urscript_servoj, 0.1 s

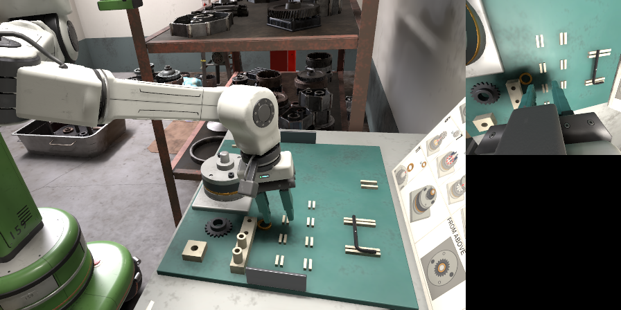R joints 65 95 -111 115 78 -60 -40, 837 -145 63, 20 3 -98, 98 5 20, 34. Torso joints 352. Base. Camera 893 -651 507, -22 83 -52, 97 21 -8
servoj([1.1418, 1.6659, -1.9342, 2.0132, 1.3537, -1.0527, -0.6980])
rq_move(162)
set_torso([0.352])
set_base([0.000, 0.000, 0.0000])

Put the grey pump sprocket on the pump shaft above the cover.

servoj([1.2242, 1.7084, -1.9389, 2.1571, 1.4081, -1.1066, -0.6990])
rq_move(135)
set_torso([0.351])
